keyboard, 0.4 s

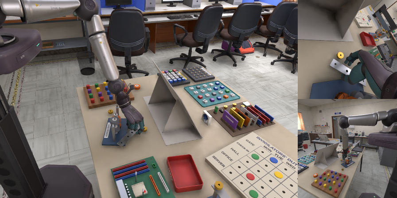R -49 722 770, -11 99 -3, 86 8 -50, 36, tips 15 21 125, 24 72 125, 6 72 125, -10 40 66, -21 39 60. Camera 749, 2 57 82, 100 -4 0

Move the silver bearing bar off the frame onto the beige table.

> f6
